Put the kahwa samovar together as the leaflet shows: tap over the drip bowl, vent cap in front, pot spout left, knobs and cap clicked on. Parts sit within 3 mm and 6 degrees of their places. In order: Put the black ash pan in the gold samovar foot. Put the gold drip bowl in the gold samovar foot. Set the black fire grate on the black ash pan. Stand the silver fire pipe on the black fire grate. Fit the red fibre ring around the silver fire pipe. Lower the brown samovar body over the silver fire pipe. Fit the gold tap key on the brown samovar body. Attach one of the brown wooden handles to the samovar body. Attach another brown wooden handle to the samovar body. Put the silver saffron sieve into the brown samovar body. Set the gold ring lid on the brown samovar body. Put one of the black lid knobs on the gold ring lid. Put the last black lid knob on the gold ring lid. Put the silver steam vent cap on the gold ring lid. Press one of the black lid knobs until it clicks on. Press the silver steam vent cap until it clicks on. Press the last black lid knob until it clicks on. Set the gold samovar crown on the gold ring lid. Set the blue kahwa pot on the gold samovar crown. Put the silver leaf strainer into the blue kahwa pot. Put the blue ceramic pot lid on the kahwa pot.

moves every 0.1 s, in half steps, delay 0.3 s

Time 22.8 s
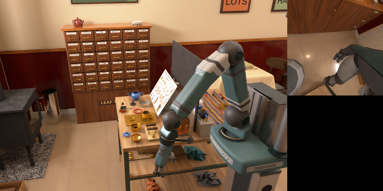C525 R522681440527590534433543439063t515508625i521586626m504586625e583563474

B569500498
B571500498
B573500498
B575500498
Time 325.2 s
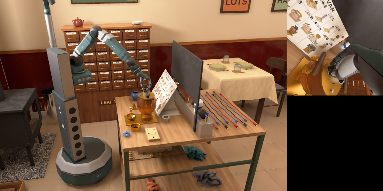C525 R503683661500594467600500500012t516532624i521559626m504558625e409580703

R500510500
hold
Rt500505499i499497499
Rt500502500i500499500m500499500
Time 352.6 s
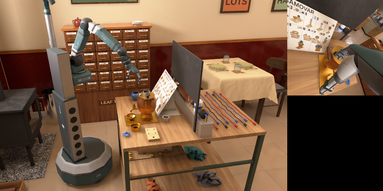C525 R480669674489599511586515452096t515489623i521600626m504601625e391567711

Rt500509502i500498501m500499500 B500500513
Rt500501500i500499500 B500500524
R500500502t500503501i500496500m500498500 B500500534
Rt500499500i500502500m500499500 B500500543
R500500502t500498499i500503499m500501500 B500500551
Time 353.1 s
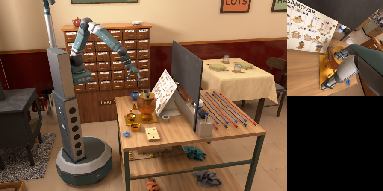C525 R481669676489599511587515453089t515496625i521599626m504599625e391567711

Ri500502499 B500500559
Ri500502499 B500500566
R500500502i500504499 B500500572
Ri500504499 B500500577
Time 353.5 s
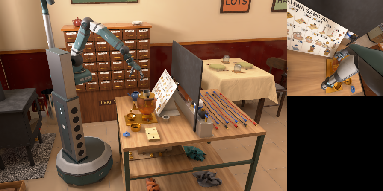C525 R485669692488599509592515464088t515496625i521600626m504598625e391567717

Ri500504498 B500500581
B500500583
Ri500501499 B500500585
Ri500499500 B500500585
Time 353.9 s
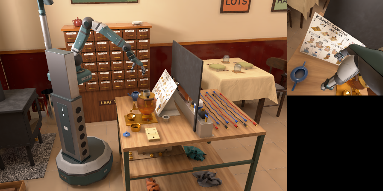C525 R487669721486599507597515483091t515494624i521599626m504599625e390567726

B500500586
B500500583
B500500579
B500500575
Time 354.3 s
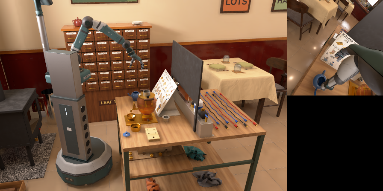C525 R482669755485599503599515507091t515494624i521601625m504599625e387567737

B500500570
B500500564
B500500556
R502500500 B500500547
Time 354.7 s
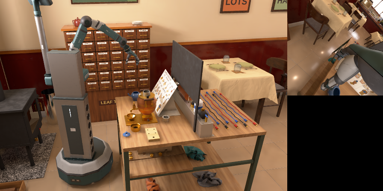C525 R469669785485599500594515529091t515494624i521600625m504599625e381567746

B500500538
B500500529
R500500500 B500500520
B500500510
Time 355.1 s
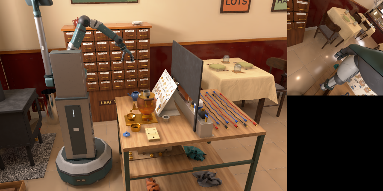C525 R455669806485599497588515546091t515494624i521600625m504599625e375567752

R500500498 B496500503
B487500500
B475500499
B463500499
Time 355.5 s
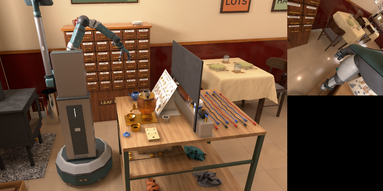C525 R450669812485599496585515550091t515494624i521600625m504599625e374567753

B452500499
B444500499
R500498498 B438500500
B433500500
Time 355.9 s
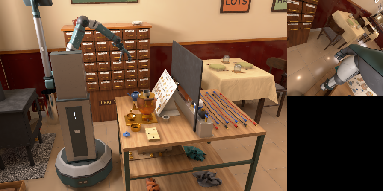C525 R452669803485599496585515550091t515494624i521600625m504599625e375567744

B431500500
B431500500
B435500500
B439500500
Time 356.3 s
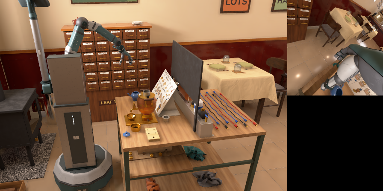C525 R456669778485599496585515550091t515494624i521600625m504599625e379567719

B447500500
B456500500
B467500500
B479500500
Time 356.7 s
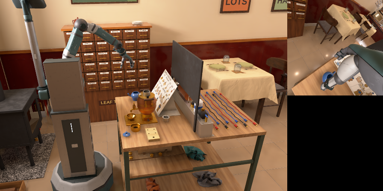C525 R461669748485599496585515550091t515494624i521600625m504599625e384567687

B491500499
B499500495
B501500487
B500500477
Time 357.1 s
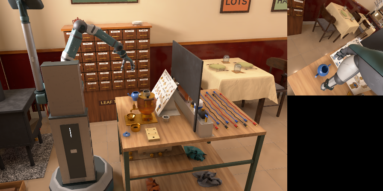C525 R463669735485599496585515550091t515494624i521600625m504599625e386567677

R502500496 B500500466
B500500457
B500500449
B500500441
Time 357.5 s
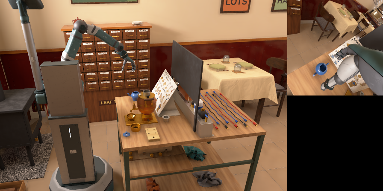C525 R467669731485599497587515546091t515494624i521600625m504599625e388567676

B500500434
R502500498 B500500428
B500500423
B500500419
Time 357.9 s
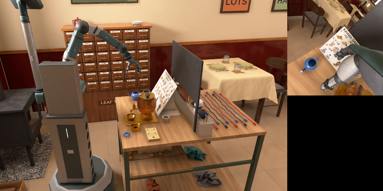C525 R478669716485599499593515534091t515494624i521600625m504599625e392567672

B500500417
B500500416
B500500414
B500500415
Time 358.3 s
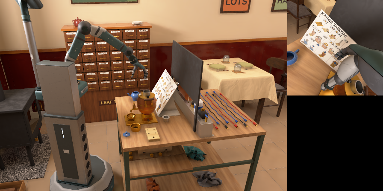C525 R491669688485599502598515513091t515494624i521600625m504599625e398567664

B500500417
B500500421
B500500425
B500500430
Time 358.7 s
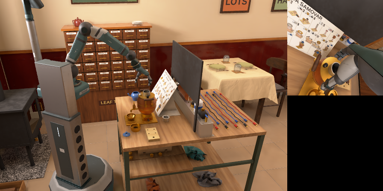C525 R499669654486599506598515489091t515494624i521600625m504599625e402567653

B500500437
B500500445
B500500452
R500500502 B500500461
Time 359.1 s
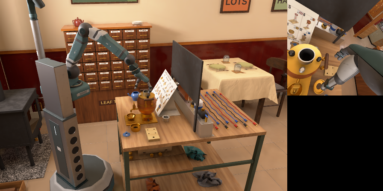C525 R497669619488599509593515466091t515494624i521600625m504599625e404567641

B500500470
B500500481
B500500490
R500498502
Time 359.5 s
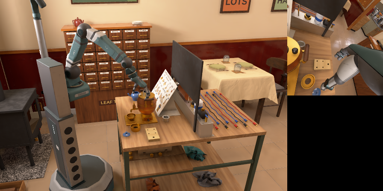C525 R493669602489599511588515454091t515494624i521600625m504599625e403567636

hold
hold
hold
R496522506500498500500
